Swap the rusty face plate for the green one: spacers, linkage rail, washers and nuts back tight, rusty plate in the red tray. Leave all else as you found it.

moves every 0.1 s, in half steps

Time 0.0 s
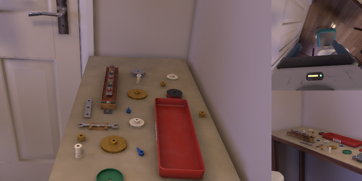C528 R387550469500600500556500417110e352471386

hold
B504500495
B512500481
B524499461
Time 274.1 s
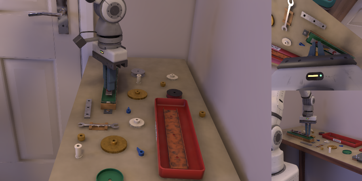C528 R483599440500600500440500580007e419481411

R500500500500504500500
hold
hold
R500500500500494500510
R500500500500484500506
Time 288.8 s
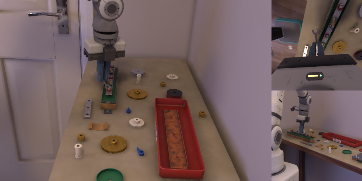C528 R477598451492599508589503546006e418481413

R513500506501526498500
R514500504501528498500
R514500504501528498500
R513500501500526500500
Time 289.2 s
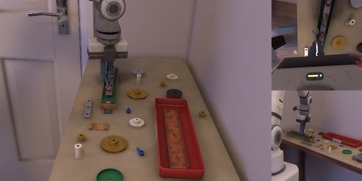C528 R480598452495599510597503524006e419481414

R511500498500522500500
R509500496500516500500
R506500494
R503500492
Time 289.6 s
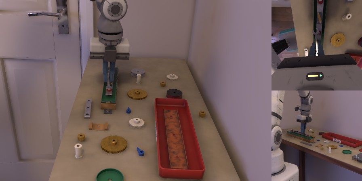C528 R482598451495599510599503515006e420482413

hold
hold
hold
R504498500500514500500
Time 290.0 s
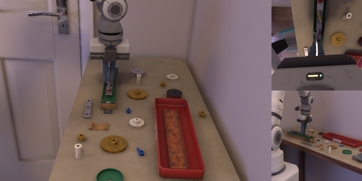C528 R482598451496599510599503515006e420482413

R512498500500528500500
R517500499500544500500
R523500498500558500500
R525500494500564500500
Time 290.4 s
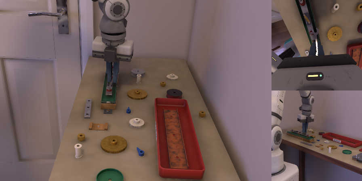C528 R486598451499599511598503480006e421482413

R524500492501564498500
R525500487501564498500
R524500484500566500500
R522500481500566500500
